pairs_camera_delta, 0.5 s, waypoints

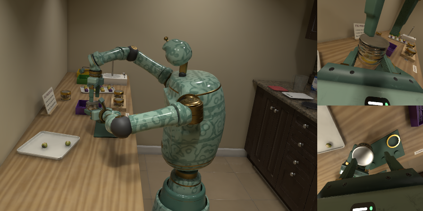R -352 -45 1675, -11 94 33, 16 -31 94, 80. L -364 26 1676, -66 -19 73, 75 -16 64, 62. Base. Camera 1596, 10 -94 -32

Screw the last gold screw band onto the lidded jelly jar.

R: position x=+21 y=-25 z=+80 rotation rx=+2.9 ry=-33.0 rz=-8.4 | L: position x=+0 y=+0 z=+0 rotation rx=+0.0 ry=+0.0 rz=+0.1 grip=-10 | base forward=+0 left=+0 turn_left=+0.0
